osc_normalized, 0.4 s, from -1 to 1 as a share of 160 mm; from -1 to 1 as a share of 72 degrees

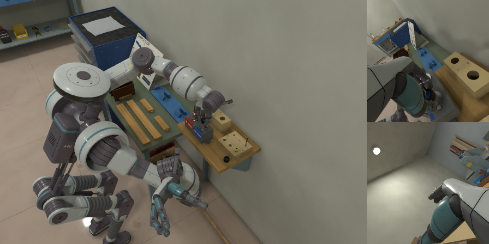R 109 -777 449, 2 -99 16, -97 2 23, 119, tips 21 -14 152, 30 130 154, 6 130 154. L 658 -269 136, 0 0 -100, -21 -98 1, 29, tips 21 -33 154, 34 -82 155, 9 -82 155. Camera -142 -1095 1217, 45 57 -69, 78 -63 -1

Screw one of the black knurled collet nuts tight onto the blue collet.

[0.001, 0.000, 0.000, 0.000, 0.000, 0.000, -1.00, 0.000, 0.000, 0.000, 0.000, 0.000, 0.000, 0.000, 0.000, 0.000, 0.002, -0.003, 0.001, -0.001, 0.000, -0.617, 0.83, 0.008, -0.085, -0.029, -0.006, 0.055, -0.016, -0.007, 0.051, -0.023]
